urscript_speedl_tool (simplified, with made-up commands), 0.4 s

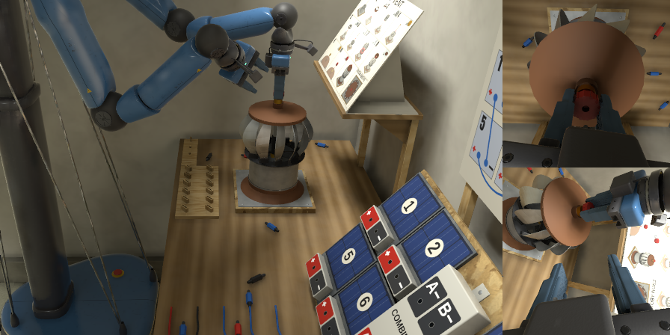R 32 444 1268, 48 59 65, 45 -80 39, 52. L 105 544 1432, 0 100 0, 10 0 99, 30. Base. Camera 893, 2 49 87, 100 -4 0

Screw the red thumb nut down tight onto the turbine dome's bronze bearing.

right: speedl(in_tool([0.000, 0.000, 0.000, 0.00, 0.00, 0.00]), a=5)
right: rq_move(114)
left: speedl(in_tool([0.000, 0.000, 0.000, 0.00, 0.00, -0.01]), a=5)
left: rq_move(141)
set_base([0.000, 0.000, 0.000])
